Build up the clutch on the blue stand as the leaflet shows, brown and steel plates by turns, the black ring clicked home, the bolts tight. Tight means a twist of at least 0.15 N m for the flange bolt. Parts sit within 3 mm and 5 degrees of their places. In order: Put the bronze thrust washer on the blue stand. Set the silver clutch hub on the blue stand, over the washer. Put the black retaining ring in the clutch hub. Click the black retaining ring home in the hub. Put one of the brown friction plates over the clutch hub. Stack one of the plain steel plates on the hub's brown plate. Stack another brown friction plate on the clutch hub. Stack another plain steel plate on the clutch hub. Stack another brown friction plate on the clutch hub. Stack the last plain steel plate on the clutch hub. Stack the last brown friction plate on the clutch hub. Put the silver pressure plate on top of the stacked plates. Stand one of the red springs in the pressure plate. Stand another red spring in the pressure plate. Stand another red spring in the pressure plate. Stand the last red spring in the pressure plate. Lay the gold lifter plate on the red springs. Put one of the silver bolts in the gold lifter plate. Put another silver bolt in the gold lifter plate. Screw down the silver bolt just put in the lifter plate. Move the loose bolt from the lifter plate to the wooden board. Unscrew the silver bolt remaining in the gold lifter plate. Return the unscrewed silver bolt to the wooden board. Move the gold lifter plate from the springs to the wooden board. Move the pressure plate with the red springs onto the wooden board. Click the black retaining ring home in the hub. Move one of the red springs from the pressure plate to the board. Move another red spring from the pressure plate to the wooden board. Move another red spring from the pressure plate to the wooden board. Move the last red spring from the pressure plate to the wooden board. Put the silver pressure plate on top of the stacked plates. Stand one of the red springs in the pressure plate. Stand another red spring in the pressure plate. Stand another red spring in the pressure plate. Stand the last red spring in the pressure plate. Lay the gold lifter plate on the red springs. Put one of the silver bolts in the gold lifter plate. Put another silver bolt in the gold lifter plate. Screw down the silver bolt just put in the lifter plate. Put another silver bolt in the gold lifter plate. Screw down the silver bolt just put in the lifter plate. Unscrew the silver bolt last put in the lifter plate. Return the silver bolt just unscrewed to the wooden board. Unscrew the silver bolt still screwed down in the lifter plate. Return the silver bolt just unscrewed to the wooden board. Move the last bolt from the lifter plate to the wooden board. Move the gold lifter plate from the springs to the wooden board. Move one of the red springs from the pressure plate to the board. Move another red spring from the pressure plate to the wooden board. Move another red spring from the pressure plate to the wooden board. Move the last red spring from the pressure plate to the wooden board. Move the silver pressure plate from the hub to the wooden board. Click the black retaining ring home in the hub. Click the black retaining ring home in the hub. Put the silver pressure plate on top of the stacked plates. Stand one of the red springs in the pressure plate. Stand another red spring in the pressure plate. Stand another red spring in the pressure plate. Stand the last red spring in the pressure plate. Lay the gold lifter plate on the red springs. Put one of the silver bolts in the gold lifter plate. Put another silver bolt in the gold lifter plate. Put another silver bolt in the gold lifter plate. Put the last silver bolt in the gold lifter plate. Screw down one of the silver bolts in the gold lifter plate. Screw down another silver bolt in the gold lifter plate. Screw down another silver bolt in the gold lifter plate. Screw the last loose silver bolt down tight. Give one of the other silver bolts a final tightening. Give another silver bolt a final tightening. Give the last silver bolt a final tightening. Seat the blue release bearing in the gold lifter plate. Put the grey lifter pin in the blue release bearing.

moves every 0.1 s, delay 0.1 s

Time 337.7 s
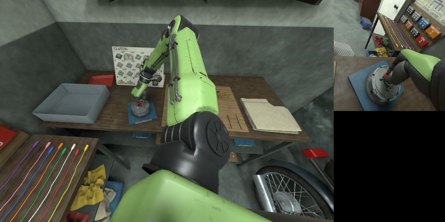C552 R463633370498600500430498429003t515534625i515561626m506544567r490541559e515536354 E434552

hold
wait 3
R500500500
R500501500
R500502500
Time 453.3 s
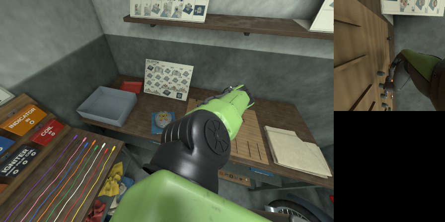C552 R589678389572568510490496599012t517527606i517566608m507543574r490540566e574580327 E434552

R493493520497491511500
R497492525494490510500
R502496523493492509500
R506499517492493509500
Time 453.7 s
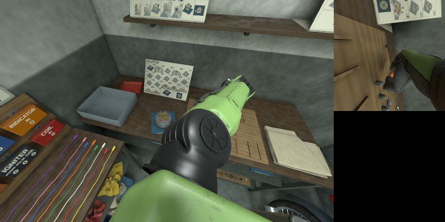C552 R586677395559579513481499598012t517527606i517566608m507543574r490540566e571573332 E434552

R509500510491494509500
R511500504491495510500
R510500500490495510500
R509501495490495510500
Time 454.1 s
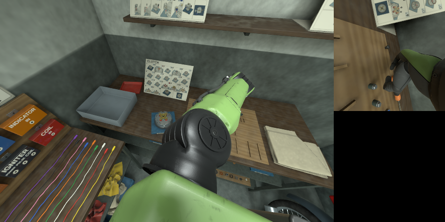C552 R589677400547588507472508596012t517527606i517566608m507543574r490540566e571571333 E434552

R508501490490495511500
R506501486490495512500
R503501484490494513500
R501501485493494515500
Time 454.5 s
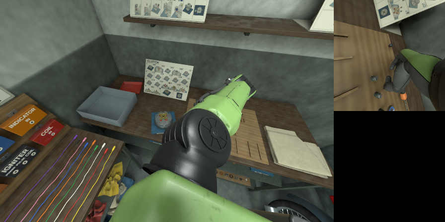C552 R592677396532595496462517591012t517527606i517566608m507543574r490540566e572573331 E434552

R499500489496494516500
R497500491500495515500
R496501494503496513500
R497501495504497510500
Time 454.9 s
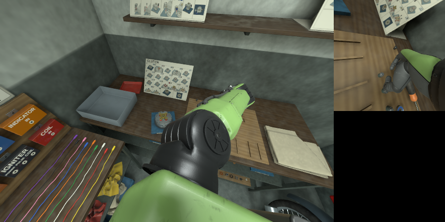C552 R591677391511599491451513586012t517527606i517566608m507543574r490540566e573581327 E434552

R497501496504498507500
R497501497503499505500
R498501497501499503500
hold
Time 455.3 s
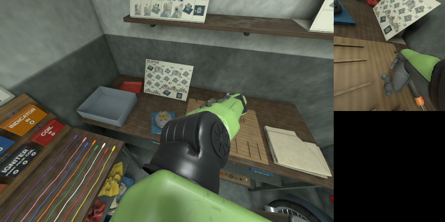C552 R589679389499600497447502585012t517527606i517566608m507543574r490540566e571589324 E434552

R500500500500500501500
hold
hold
hold
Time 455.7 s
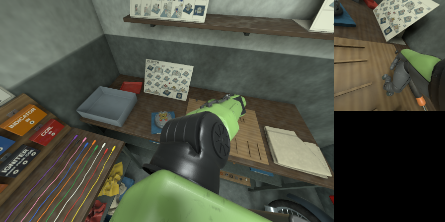C552 R589679389498600497447501585012t517527606i517566608m507543574r490540566e570590324 E434552

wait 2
R500505500500502500500
R500509499501503499500
R500510499501504499500
R500508499502503498500
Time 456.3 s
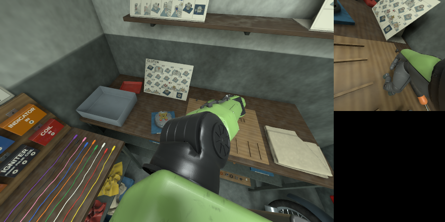C552 R589681389498600498449501586012t517527606i517566608m507543574r490540566e570591323 E434552

R500507499502502498500
R500505500501502499500
hold
hold
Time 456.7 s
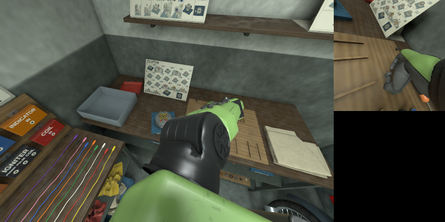C552 R589684389500600500453500588012t517527606i517566608m507543574r490540566e570593322 E434552

Rt500504500i500496500
Rt500505500
Ri500495500
Rt500503500i500495500
